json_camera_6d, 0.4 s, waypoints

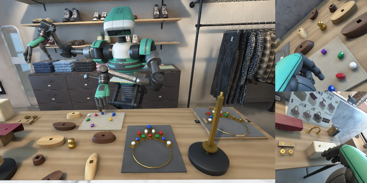R -610 -199 831, 3 92 38, -61 32 -72, 96, tips 15 -12 123, 21 106 124, 4 106 125, -13 107 122, -28 104 102. L -208 96 768, 3 92 38, -1 -38 92, 12, tips 16 -28 124, 15 -67 125, 6 -43 74, -9 -40 66, -21 -39 59. Base. Camera 421, -3 -92 -38
{"right": {"position": [-0.610, -0.199, 0.831], "rotation": [0.790, 0.209, -0.576, -0.612, 0.321, -0.723], "gripper": 0.096, "thumb": [0.015, -0.012, 0.123], "index": [0.021, 0.106, 0.124], "middle": [0.004, 0.106, 0.125], "ring": [-0.013, 0.107, 0.122], "little": [-0.028, 0.104, 0.102]}, "left": {"position": [-0.208, 0.096, 0.768], "rotation": [-0.999, 0.033, 0.006, -0.008, -0.380, 0.925], "gripper": 0.012, "thumb": [0.016, -0.028, 0.124], "index": [0.015, -0.067, 0.125], "middle": [0.006, -0.043, 0.074], "ring": [-0.009, -0.040, 0.066], "little": [-0.021, -0.039, 0.059]}, "base": [0.000, 0.000, 0.000]}

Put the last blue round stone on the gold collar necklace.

{"right": {"position": [-0.610, -0.199, 0.831], "rotation": [0.790, 0.209, -0.576, -0.612, 0.321, -0.723], "gripper": 0.096, "thumb": [0.015, -0.012, 0.123], "index": [0.021, 0.106, 0.124], "middle": [0.004, 0.106, 0.125], "ring": [-0.013, 0.107, 0.122], "little": [-0.028, 0.104, 0.102]}, "left": {"position": [-0.207, 0.122, 0.782], "rotation": [-0.999, 0.033, 0.006, -0.007, -0.381, 0.925], "gripper": 0.012, "thumb": [0.016, -0.029, 0.124], "index": [0.015, -0.067, 0.125], "middle": [0.006, -0.043, 0.074], "ring": [-0.010, -0.041, 0.065], "little": [-0.021, -0.039, 0.059]}, "base": [0.000, 0.000, 0.000]}
